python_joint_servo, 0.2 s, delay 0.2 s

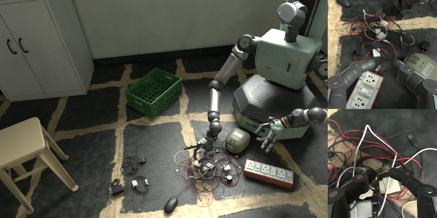R joints 32 19 -45 78 -9 -62 149, 712 -148 102, 64 -8 -76, -10 -99 2, 17, tips 0 -18 145, 23 103 129, 0 16 146, -23 102 129. L joints 20 44 -17 134 -72 -28 171, 486 102 307, 50 -58 -64, -77 -64 -1, 22, tips 0 21 145, 23 -103 129, 0 -18 146, -23 -103 129. Torso joints 68. Camera 1421 383 1405, -48 -54 -69, -68 73 -9
right.servo_j([0.556, 0.338, -0.779, 1.364, -0.157, -1.077, 2.595])
right.gripper.move(0.017)
right.move_thumb(0.000, -0.018, 0.145)
right.move_index(0.023, 0.103, 0.129)
right.move_middle(0.000, 0.016, 0.146)
right.move_ring(-0.023, 0.102, 0.129)
left.servo_j([0.343, 0.770, -0.295, 2.338, -1.257, -0.489, 2.981])
left.gripper.move(0.022)
left.move_thumb(0.000, 0.021, 0.145)
left.move_index(0.023, -0.103, 0.129)
left.move_middle(0.000, -0.018, 0.146)
left.move_ring(-0.023, -0.103, 0.129)
torso.move(0.068)

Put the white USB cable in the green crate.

right.servo_j([0.536, 0.235, -0.778, 1.372, 0.043, -1.364, 2.581])
right.gripper.move(0.016)
left.servo_j([0.345, 0.770, -0.295, 2.339, -1.258, -0.488, 2.984])
left.gripper.move(0.021)
left.move_thumb(0.000, 0.021, 0.144)
left.move_middle(0.000, -0.019, 0.146)
